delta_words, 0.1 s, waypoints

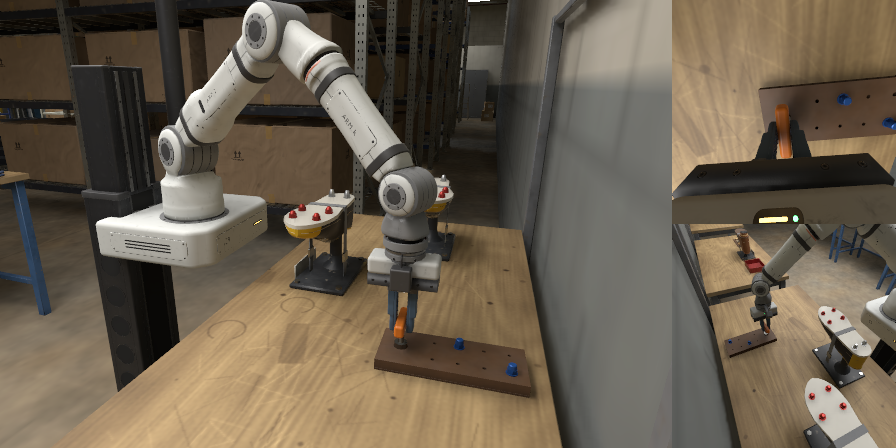R 111 378 650, 1 100 0, 96 -1 -29, 15. Camera 442, 0 30 95, 100 0 0

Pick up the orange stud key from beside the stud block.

R up 21 tipaway 0 close 15
